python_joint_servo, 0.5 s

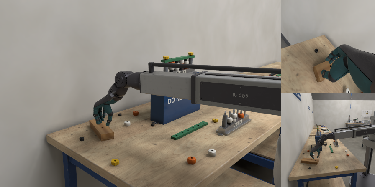R joints 13 87 197 6 -51 -11, 818 -147 81, -1 0 -100, 100 -8 -1, 32, tips 15 24 122, 21 71 123, 4 71 123, -12 72 119, -27 73 108. Torso joints 670. Base. Camera 209 807 526, 39 -88 -27, -91 -41 0
arm.servo_j([0.229, 1.514, 0.197, 0.112, -0.884, -0.195])
arm.gripper.move(0.032)
arm.move_thumb(0.015, 0.024, 0.122)
arm.move_index(0.021, 0.071, 0.123)
arm.move_middle(0.004, 0.071, 0.123)
arm.move_ring(-0.012, 0.072, 0.119)
arm.move_little(-0.027, 0.073, 0.108)
torso.move(0.670)
base.move(0.000, 0.000, 0.000)

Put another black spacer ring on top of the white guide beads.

arm.servo_j([0.137, 1.480, 0.263, 0.039, -0.833, -0.067])
arm.move_index(0.022, 0.071, 0.123)
arm.move_ring(-0.012, 0.071, 0.119)
